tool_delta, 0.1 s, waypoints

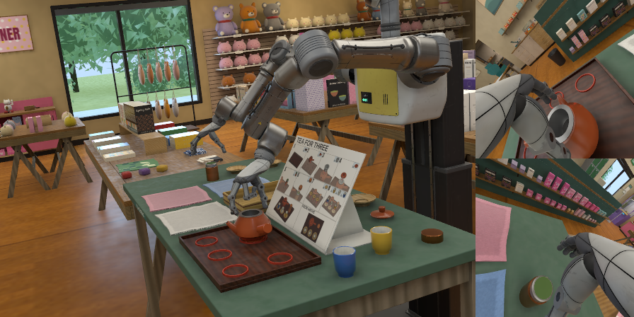R -187 462 2282, 0 100 0, -96 0 28, 104, tips 7 -23 126, 25 125 126, 7 126 127, -12 127 124. L -17 482 1482, 0 98 -17, 83 10 55, 92, tips 10 3 134, 26 -105 135, 7 -105 135, -11 -43 71. Base. Camera 593, -2 21 98, 99 11 0

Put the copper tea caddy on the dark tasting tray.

R500500504t501505502i500497503m500495504r500493504 L497498480500500500492t501495500i500505500m500505500r500500500 B501500500
